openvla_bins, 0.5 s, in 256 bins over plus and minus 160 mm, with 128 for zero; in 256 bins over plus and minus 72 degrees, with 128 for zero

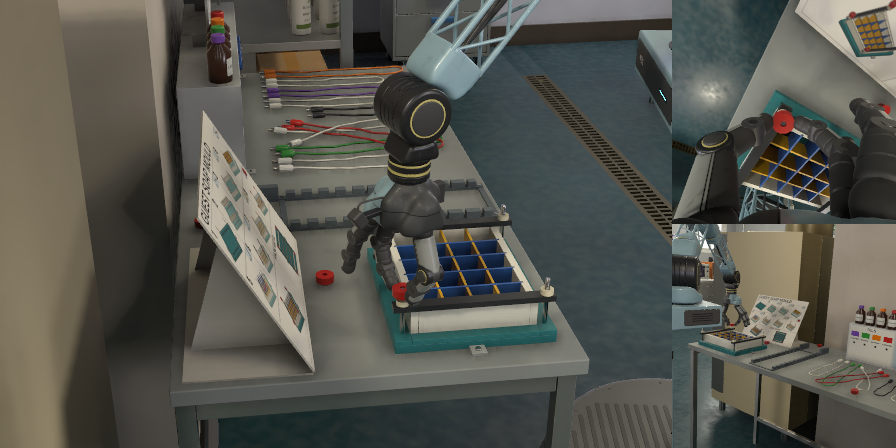R 98 88 1502, -2 88 48, -57 -40 72, 25, tips 0 -26 176, 30 94 176, 0 22 178, -30 95 176. Base. Camera 1736, -2 -90 -44

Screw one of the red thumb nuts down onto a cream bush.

129 128 128 130 213 170 17 128 128 128 128 128 128 128 128 128 128 128 128 128 128 128
